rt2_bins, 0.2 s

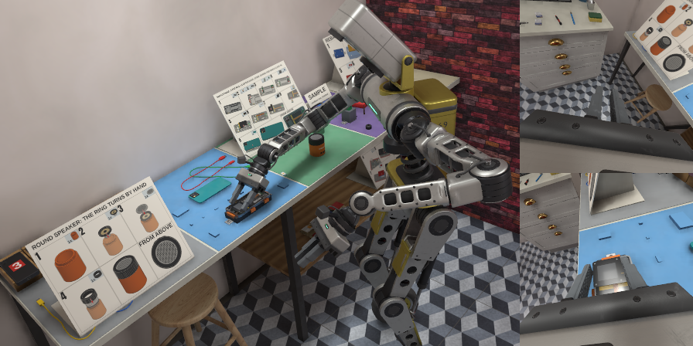R 580 -82 55, 65 49 -58, 60 -80 0, 52. L 450 454 227, 80 7 -59, 9 -100 0, 14. Base. Camera 577 1449 1125, -5 -85 -53, -98 14 -13

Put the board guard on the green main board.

0 130 129 125 128 128 128 141 128 128 128 128 128 128 222 128 128 128
